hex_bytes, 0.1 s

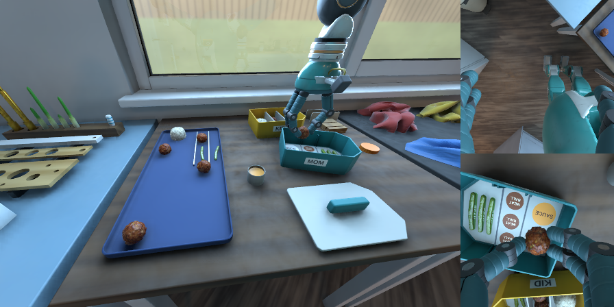R 185 174 350, 0 100 -2, -99 0 -11, 22, tips 0 -21 146, 12 18 147, -12 18 147. L -303 -158 -126, 0 100 0, 70 0 72, 126, tips 0 75 145, 12 -74 147, -12 -74 147. Base. Head -46 36. Camera 266, 0 58 81, 100 0 0

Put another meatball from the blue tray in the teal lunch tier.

78972F8007FB803870F24800800800800800800800800800800800800800800800000800800800800800800800800800800800800800800
